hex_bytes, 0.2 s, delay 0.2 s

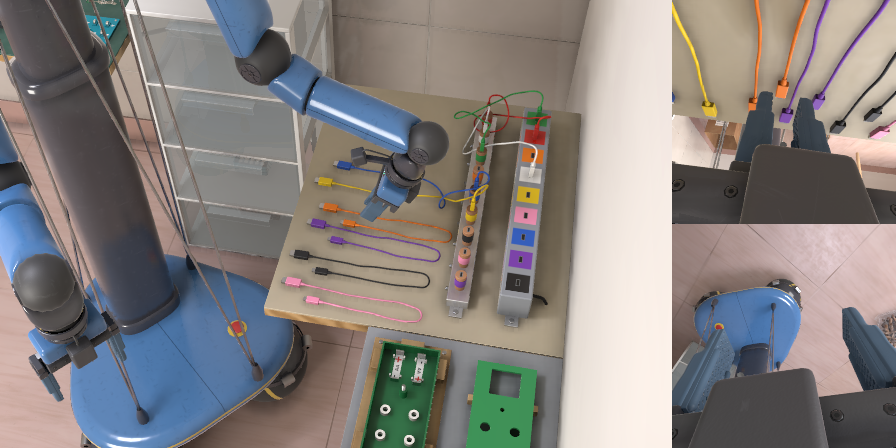R -406 1166 673, 0 100 0, -79 0 -62, 94. L 23 1324 1104, -43 90 11, -26 0 -96, 20. Base. Camera 1387, -3 78 63, 100 3 0

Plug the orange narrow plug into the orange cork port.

8008008008008008000007C08028968027887FFC8A800800800
